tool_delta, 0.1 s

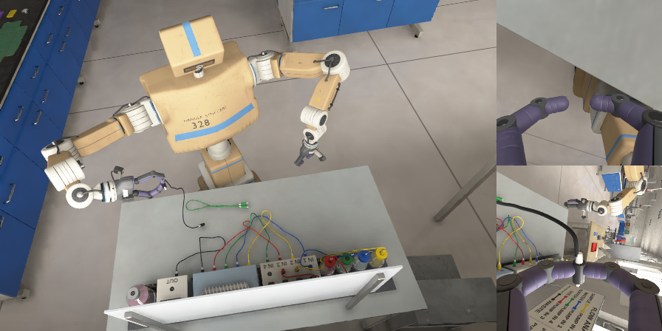R -330 796 487, 83 41 38, 39 -91 14, 6, tips 0 -12 129, 0 11 129. L 150 1140 778, -9 99 10, -77 0 -64, 21, tips 0 19 130, 0 -19 131. Base. Camera 1312, -7 83 56, 100 9 0

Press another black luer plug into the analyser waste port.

R486451486507497479494t500518488i500473479 L500500500500500500501t500500500i500500500 B500500500
